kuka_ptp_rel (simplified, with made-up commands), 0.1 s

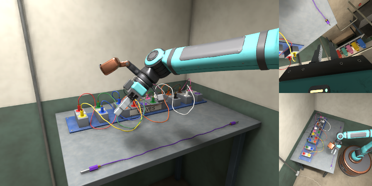R joints -15 -9 112 46 65 -62, 561 282 180, 10 70 -71, -89 38 25, 24. Base. Camera 8 513 452, 82 -47 -32, -50 -87 0

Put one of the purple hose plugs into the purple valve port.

PTP_REL {A1 -1.97, A2 0.57, A3 1.37, A4 0.78, A5 -1.78, A6 -4.98}
